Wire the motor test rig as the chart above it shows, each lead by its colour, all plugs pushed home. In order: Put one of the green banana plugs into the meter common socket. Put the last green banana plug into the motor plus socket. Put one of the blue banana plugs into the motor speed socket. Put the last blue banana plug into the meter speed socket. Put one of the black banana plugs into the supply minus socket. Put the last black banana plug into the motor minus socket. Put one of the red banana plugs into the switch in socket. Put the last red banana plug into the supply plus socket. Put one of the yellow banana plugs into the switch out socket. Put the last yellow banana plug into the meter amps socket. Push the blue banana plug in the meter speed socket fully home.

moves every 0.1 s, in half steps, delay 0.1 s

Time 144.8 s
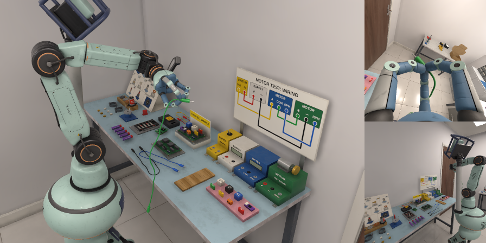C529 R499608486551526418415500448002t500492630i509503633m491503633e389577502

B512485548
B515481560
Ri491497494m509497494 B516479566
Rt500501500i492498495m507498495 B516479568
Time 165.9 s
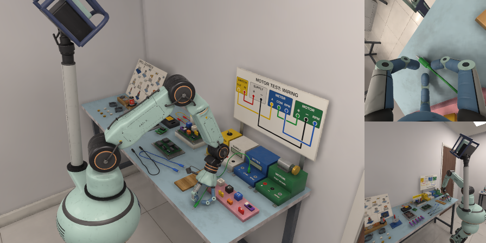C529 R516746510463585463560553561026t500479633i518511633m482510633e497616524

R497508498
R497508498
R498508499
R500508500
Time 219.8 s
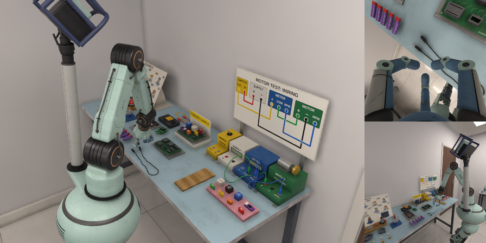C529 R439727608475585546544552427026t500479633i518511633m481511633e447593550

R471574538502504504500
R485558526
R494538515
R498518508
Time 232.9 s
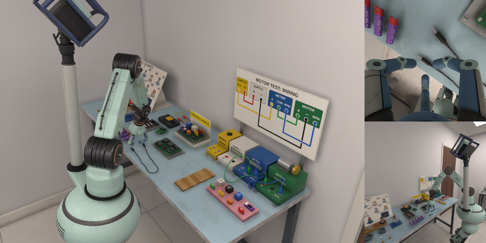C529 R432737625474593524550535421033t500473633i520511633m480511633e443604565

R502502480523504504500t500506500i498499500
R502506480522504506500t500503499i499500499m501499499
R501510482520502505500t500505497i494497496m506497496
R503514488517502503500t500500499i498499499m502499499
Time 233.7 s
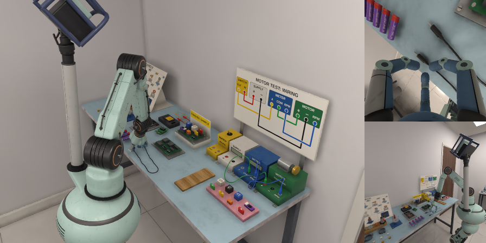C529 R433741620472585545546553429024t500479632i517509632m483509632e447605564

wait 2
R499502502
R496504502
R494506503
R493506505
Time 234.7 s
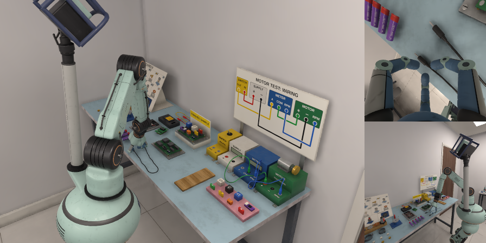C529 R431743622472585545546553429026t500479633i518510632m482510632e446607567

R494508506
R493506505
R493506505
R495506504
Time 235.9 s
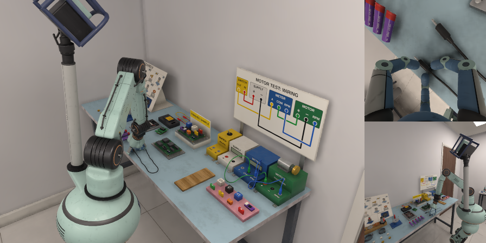C529 R428748624471585545546553429026t500479633i518510632m482510632e446612571

R500510500
R500500500i500501501
hold
hold
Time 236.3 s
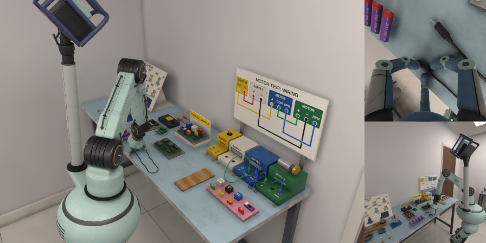C529 R429748624471585545546553429026t500479633i518510632m482510632e446612571

hold
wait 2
Rt500505500i496498500m504498500
R500502500
R500504500t500505500i496498500m504498500
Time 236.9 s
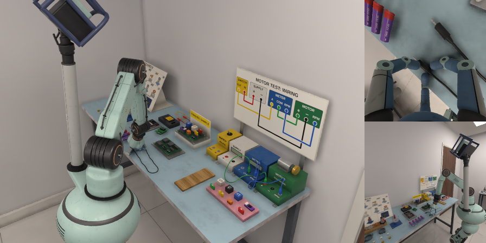C529 R429749624471585545546553429019t500482633i516508632m485509633e446612571

Rt500504500i496498500m504498500
R499504502t500504500i496498500m504498500
Rt500499500i496498500m504498500
Ri496498500m499500500
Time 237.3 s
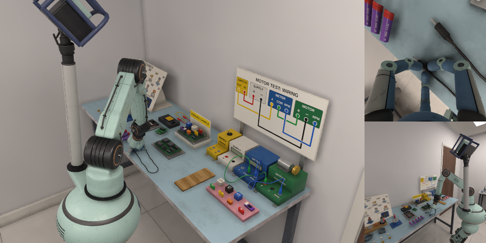C529 R428749624471585545546553429012t500485633i511506632m488507633e446612571

Ri496498500m499500500
Rt500501499i499500499m502499499
Rt500504498i497499497m505498497
Rm506497497
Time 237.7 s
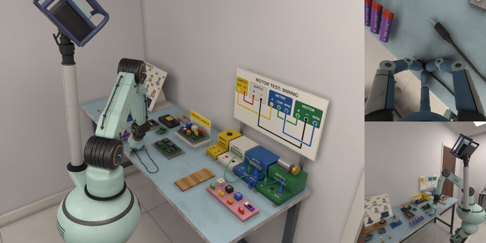C529 R429749624471585545546553429010t500485632i510505632m488506632e446612571

R500498500
R501490498t500501500i497499498
R505476496t500501500i496498498m504499498
R507462492503496499500i495498497m504499498
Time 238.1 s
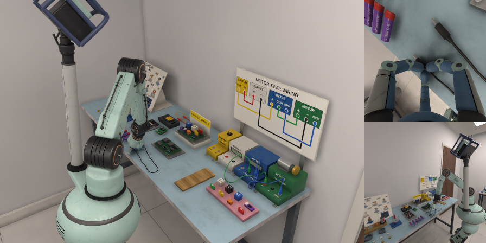C529 R429747623471585545546553429007t500487631i510504631m490505631e446610569

R508448493507490500500t500502499m505499497
R510440494511486502500i494498496
R510434494512484503500i493497495m506498496
R510432494512484500500t500503499i492497495m508496495
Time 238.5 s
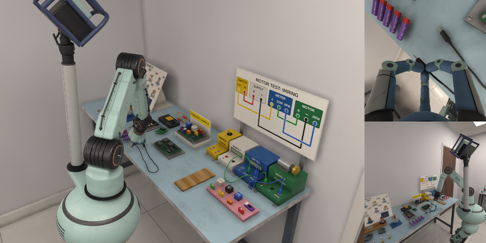C529 R431734622467581548552558437005t500489630i509504631m490505632e447601561

R512426495512484500500
R514418492513484501500t500503499
R515404490516480500500i492496495
R518396489519478499500
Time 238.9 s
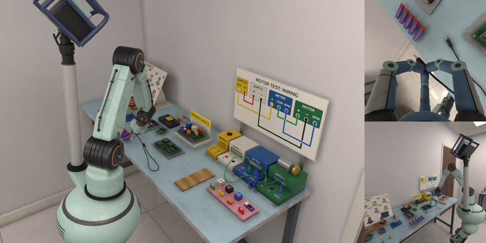C529 R434715620461576551559564451004t500490629i509504632m491504632e447591547

R517390491522476501500t500502500
R518386492525476501500t500502500i491497494m509498494
R517386494526476499500
R517382494527476497500
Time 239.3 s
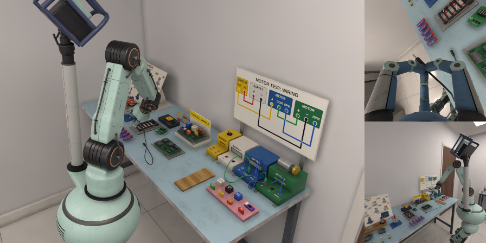C529 R437690618452567557567570474002t500492629i509503632m491503632e444582530

R517382494529476498500
R517382494529476498500
R516386493529478498500m509497494
R516384496530480496500
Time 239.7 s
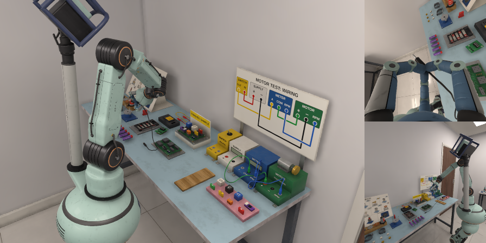C529 R441664617444556561571570501002t500492629i509503632m491503632e440578518

R515384495530480496500
R516384493532480497500
R522390483532480493500
R528398472532480489500
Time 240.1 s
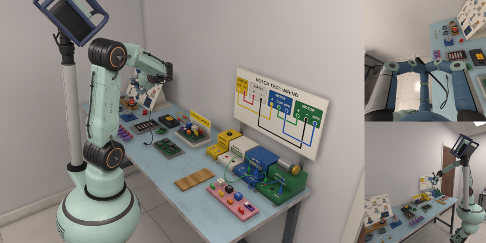C529 R444639614437545563572564527002t500492629i509503632m491503632e436576510

R531418458529480487500
R534434450525482485500
R537442448524482482500
R537444448524482482500
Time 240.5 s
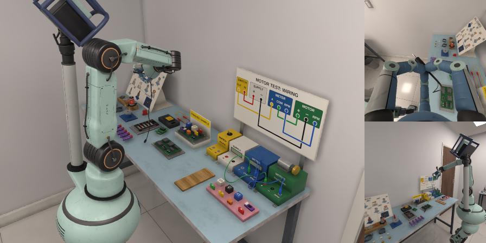C529 R452623603433541563574547548002t500492629i509503632m491503632e432575506

R534446450523482484500
R531448455520484486500
R528462460517486487500
R525476461514488487500
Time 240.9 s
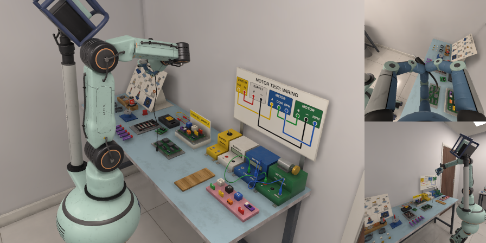C529 R458613593431540561572530563002t500492629i509503632m491503632e431575505

R523488460510488487500
R523494460507490488500
R525496461507490488500
R521496464506490490500
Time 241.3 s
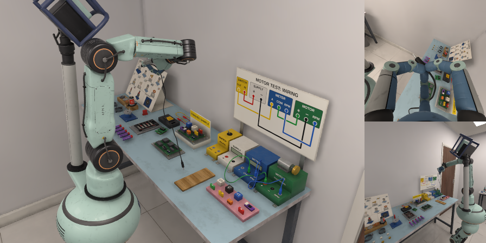C529 R463611584430542558569518570002t500492629i509503632m491503632e431575505

R515496474505492491500
R510498483503496495500
R505500491501498498500
hold
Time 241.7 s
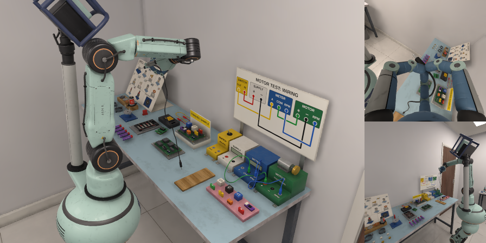C529 R466610579430544557567514573002t500492629i509503632m491503632e432575505

hold
hold
hold
hold
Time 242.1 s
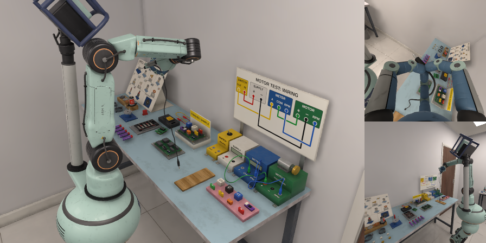C529 R466610579430544556567514573002t500492629i509503632m491503632e432575505

hold
R500514500
R500530500
R500554500
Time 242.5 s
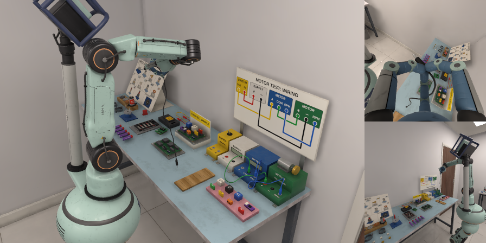C529 R466613579430543556567514573002t500492629i509503632m491503632e432575505

R507572500500500496500
R536558498498502487500
R568534498499504478500
R589510498500506472500
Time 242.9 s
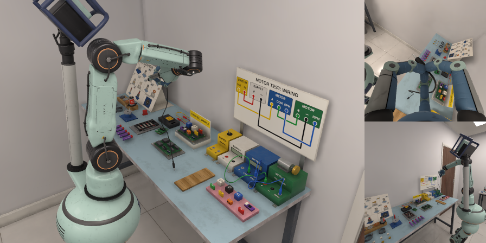C529 R473625579435549557569508572002t500492629i509503632m491503632e437576508

R597498496499508469500
R599498497497508468500
R600504498498508467500
R605514498499508465500
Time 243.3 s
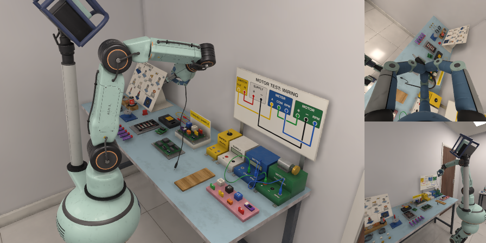C529 R495626578451563560573492568002t500492629i509503632m491503632e445578510

R605524498499510465500
R603536497498510464500
R600546498498510464500
R594560497499510462500
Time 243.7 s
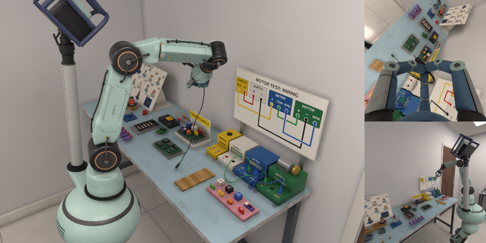C529 R518634578472574561573475564002t500492629i509503632m491503632e453581512

R586576495500510461500
R572590491498510460500
R559602490498510460500
R547608490498510460500
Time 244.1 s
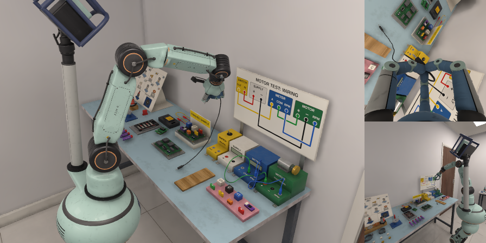C529 R535653576497578562566455560002t500492629i509503632m491503632e456582513

R544616488498510460500
R543616490498510460500
R543616490499510462500
R541616489498510464500
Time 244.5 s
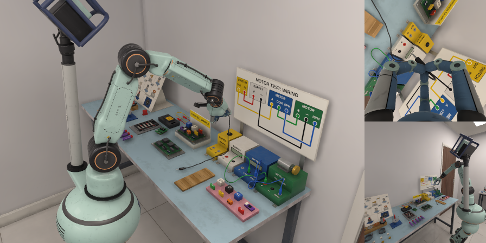C529 R546677574524576561554438556002t500492629i509503632m491503632e460584514

R538610490497510466500
R534606494498508471500
R531600499498506480500
R529586505498506487500
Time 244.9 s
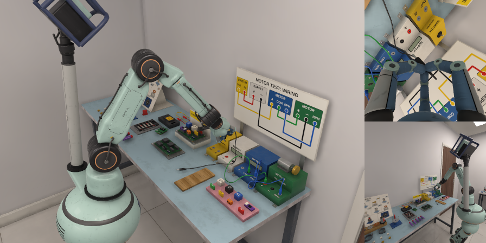C529 R555700573541570559544428554002t500492629i509503632m491503632e473591519

R526576511498504492500
R522570513
R520566514
R521562515
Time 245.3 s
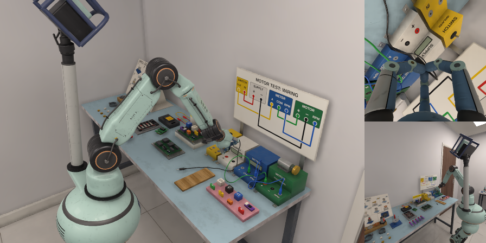C529 R559713575545569557542427554002t500492629i509503632m491503632e481599523

R520558514
R515544511
R508528507
R503514502
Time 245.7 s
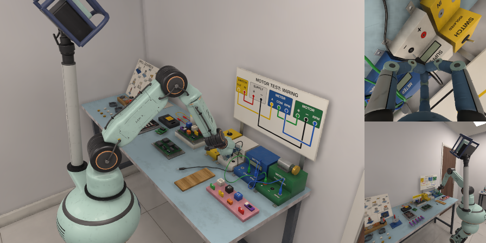C529 R563725578545568557542427554002t500492629i509503632m491503632e490609527

R502506501
hold
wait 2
R502502501
R502508501501500503500
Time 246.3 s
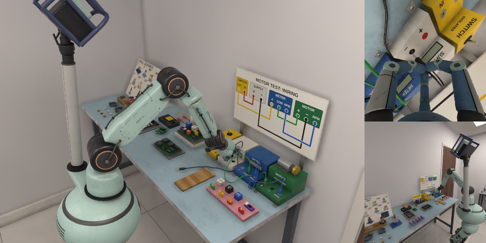C529 R564726578545568557542427554002t500492629i509503632m491503632e491610527

R501510503500500504500
R501510503500500504500
R502510504500500504500
R503510502500500504500
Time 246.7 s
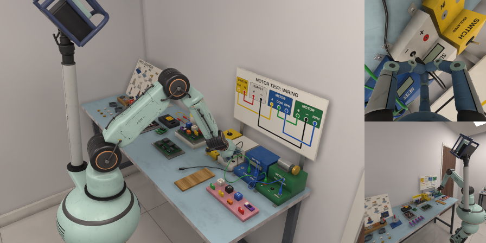C529 R564728579543570557544428554002t500492629i509503632m491503632e492611528

R503506502
R503504502
R505504503
R505506503
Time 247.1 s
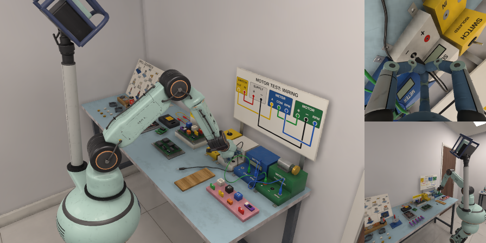C529 R565730579542570557545429554002t500492629i509503632m491503632e493613528

R506504501
R506504501
R504504500
R503506499
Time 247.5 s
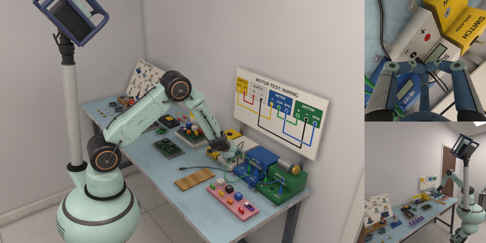C529 R566730580542570557545429554002t500492629i509503632m491503632e493613528

hold
R500500500
R499500502
R499502502
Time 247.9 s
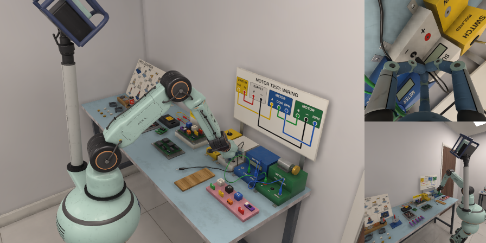C529 R566730580542570557545429554002t500492629i509503632m491503632e493613528

hold
hold
hold
hold
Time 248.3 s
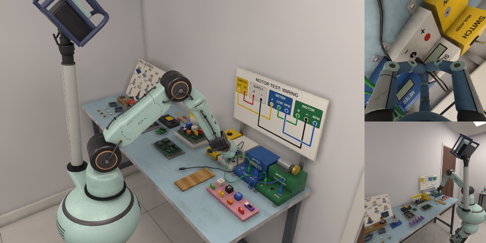C529 R566730580542570557545429554002t500492629i509503632m491503632e493613528

hold
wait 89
R500500500
R499498502
R501498503
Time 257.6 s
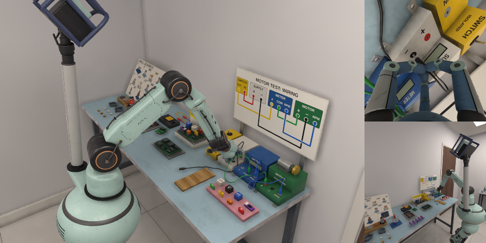C529 R566730580542570557545429554002t500492629i509503632m491503632e493613528

R505498503
R506502501
R502506501
R500508500
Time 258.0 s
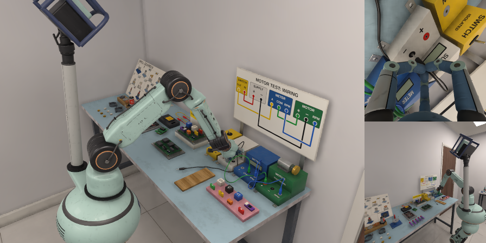C529 R567730580542570557545429554002t500492629i509503632m491503632e494614529

R500508500
R500506500
hold
hold
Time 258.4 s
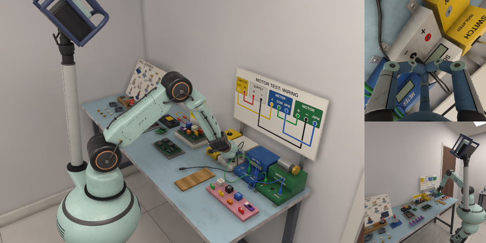C529 R566731580542570557545429554002t500492629i509503632m491503632e494614529

Rt500505497i486494489m514494489
R498504499t500510494i480490482m520490482
Rt500511493i479490481m521490481
R498504496i478489480
